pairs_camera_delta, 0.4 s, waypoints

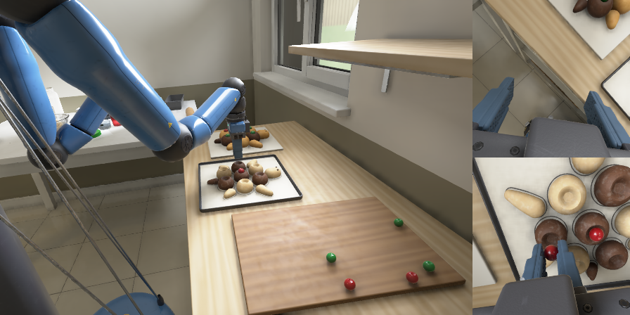R 5 -15 928, 7 90 42, 15 41 -90, 19. L -293 -141 1009, 40 58 71, 74 24 -62, 94. Base. Camera 459, -6 -90 -43

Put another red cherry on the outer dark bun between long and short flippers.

R: position x=+0 y=+5 z=+2 rotation rx=+0.2 ry=-0.1 rz=+0.2 grip=-1 | L: position x=+0 y=+0 z=-1 | base forward=+0 left=+0 turn_left=+0.0
